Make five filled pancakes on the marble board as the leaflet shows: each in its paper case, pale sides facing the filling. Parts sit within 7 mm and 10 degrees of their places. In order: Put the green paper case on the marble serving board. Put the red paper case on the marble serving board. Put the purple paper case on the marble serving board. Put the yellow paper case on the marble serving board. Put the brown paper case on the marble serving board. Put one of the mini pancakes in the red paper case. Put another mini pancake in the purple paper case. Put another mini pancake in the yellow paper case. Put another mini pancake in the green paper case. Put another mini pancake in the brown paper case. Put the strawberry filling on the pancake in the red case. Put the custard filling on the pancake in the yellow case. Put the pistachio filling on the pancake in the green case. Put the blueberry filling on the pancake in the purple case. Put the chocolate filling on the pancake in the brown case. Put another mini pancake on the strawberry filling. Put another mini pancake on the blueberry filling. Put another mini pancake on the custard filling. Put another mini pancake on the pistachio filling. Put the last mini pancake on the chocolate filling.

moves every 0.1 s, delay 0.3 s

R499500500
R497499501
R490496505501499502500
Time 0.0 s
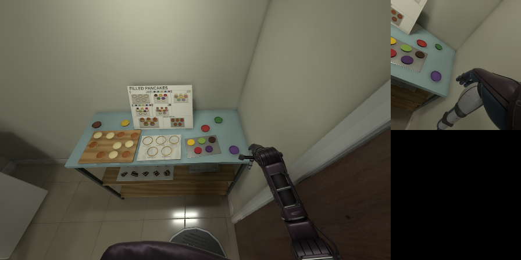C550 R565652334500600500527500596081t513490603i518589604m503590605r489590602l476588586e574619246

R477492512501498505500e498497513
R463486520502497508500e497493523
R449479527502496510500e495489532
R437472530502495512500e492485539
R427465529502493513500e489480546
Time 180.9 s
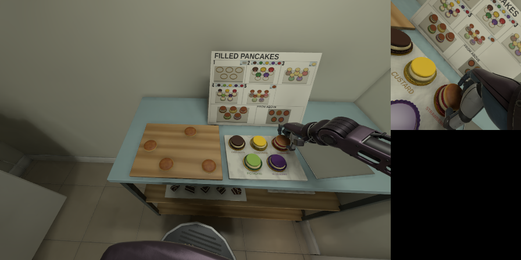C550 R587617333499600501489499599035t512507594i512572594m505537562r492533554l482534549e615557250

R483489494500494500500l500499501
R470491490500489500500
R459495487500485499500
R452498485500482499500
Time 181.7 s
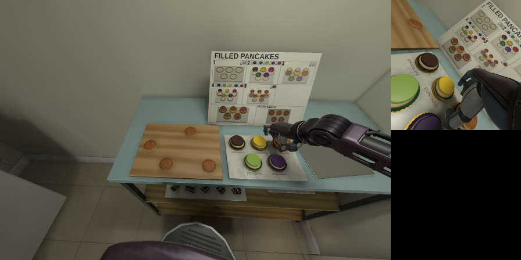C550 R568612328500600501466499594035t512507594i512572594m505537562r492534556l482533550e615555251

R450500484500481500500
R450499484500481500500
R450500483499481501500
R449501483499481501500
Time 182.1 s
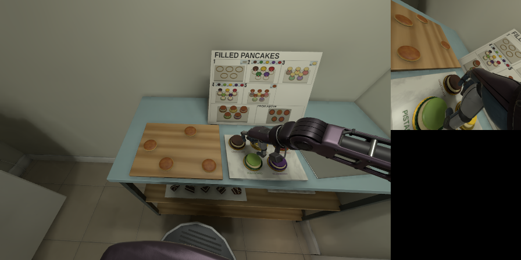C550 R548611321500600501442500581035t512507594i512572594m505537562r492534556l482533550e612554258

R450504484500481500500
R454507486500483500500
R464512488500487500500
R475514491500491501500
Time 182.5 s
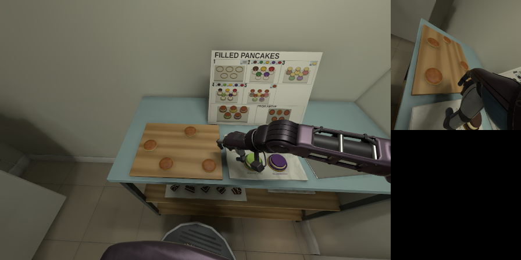C550 R528611314500600500422500563035t512507594i512572594m505537562r492534556l482533550e606556268

R485514495500494501500
R492511497500497500500e496505504
R496507499e498501502
hold
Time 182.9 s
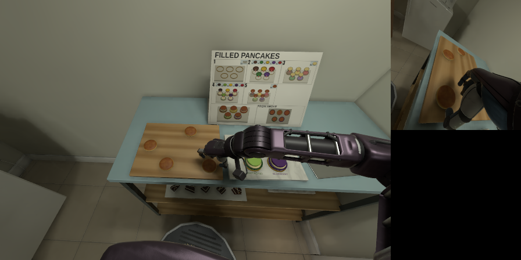C550 R515616309500600500412500548035t512507594i512572594m505537562r492534556l482533550e598560278

hold
R500500500
hold
hold
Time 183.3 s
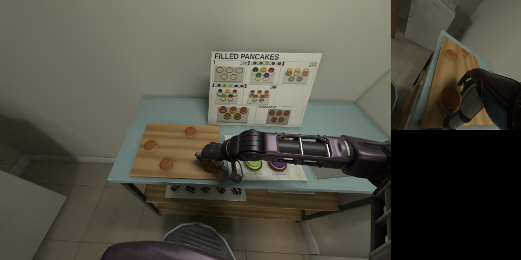C550 R513620309500600500411500546035t512507594i512572594m505537562r492534556l482533550e597562279

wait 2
R499504500t500502499i500499500
R499508500t501504501i501496500m500500499r500500499l501500499
R499511499t500501499i500498498m500500501r500499500l501500500
R499510499t500502499i500499500m501500500r500499500
R498508499t500504498i500497500m500500498r500500498l500500499
R498505500t499500499i500501499m500501500r500501500l500500501
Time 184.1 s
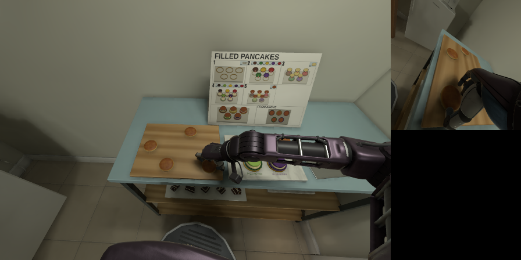C550 R514621309500600500412500547033t513508593i512571594m505536562r492534555l482533550e597563279

R499503500t500499500i500501500
Rt501503500i501498500m500500501r499500500l500501500
Rt501504500i501496500m500500497r500500497l500500498
Ri501495500m500500497
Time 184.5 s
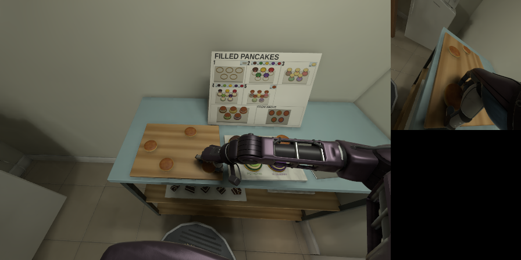C550 R513624309500600500412499547031t512509592i512569593m505537561r492534554l482533549e596565279

Rl501500498
Rt500504500m500500497r500500498l501500498
Rr500500498
R499501499r500500498l500500498
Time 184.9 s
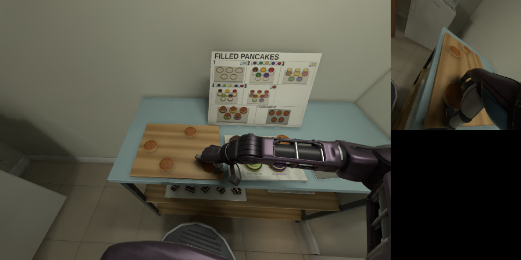C550 R513624309499600500411499547031t513510591i513569592m505537560r492534553l482533548e596566279

Rm500500498r500501498
hold
hold
hold
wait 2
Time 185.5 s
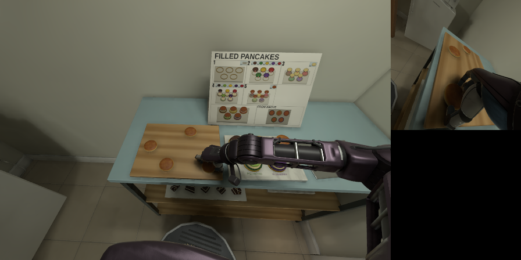C550 R513624309499600500412499547030t513510592i513569593m505537556r492535550l482533546e596566279

R500499499
R500497499
R499494500t501503499i500497499l500501499
R499492500
R499491500t501506499i500495498
R499493500t501507499i501494498m500500499r499501499l500501499
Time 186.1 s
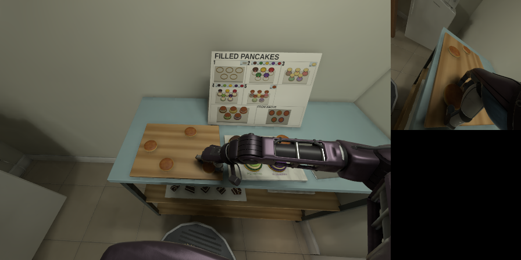C550 R514624309500600500412500547028t513511592i513567593m505537556r492535550l482533546e596565279

Rm500500498
R499499499r500501498l500501499
Rt500506499
Rm500501499l500500499
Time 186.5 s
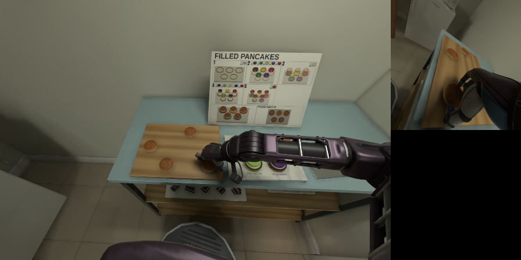C550 R514621309500600500412500547027t514512591i513567592m505537555r492535549l482534544e597563279

hold
hold
R499500500
hold
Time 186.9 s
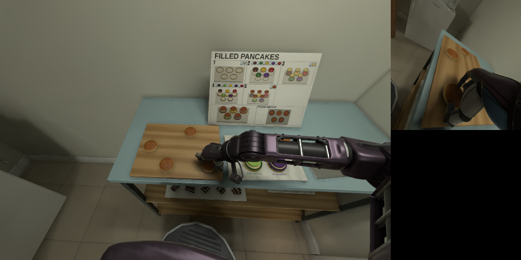C550 R514621309500600500411500547026t514513591i513566592m505538553r492536547l482535543e597563279

hold
R502494500
R507487500
R517483501500499500500
R528483501500498500500
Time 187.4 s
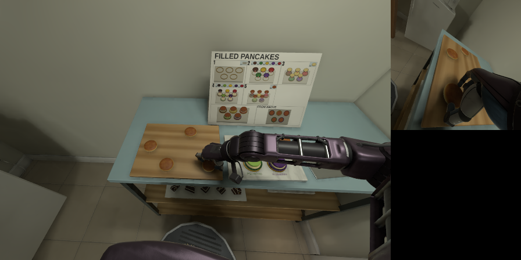C550 R514621309500600500412500547026t514514591i513566592m505538553r492536547l482535543e597563279

R540487501500497500500
R548493501500496500500
R551497502500496500500
R551499503500497500500
